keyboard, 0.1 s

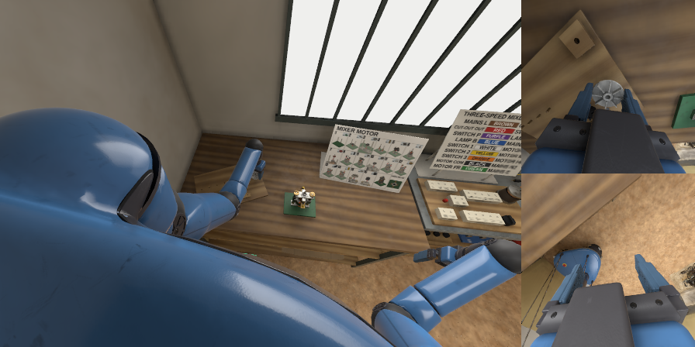R 592 720 76, 0 100 0, 87 0 -50, 94. L -29 864 534, 0 100 0, 89 0 -46, 54. Base. Head 30 58. Camera 921, 0 85 53, 100 0 0

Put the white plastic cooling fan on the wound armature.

L> d1 r3 s3 x10
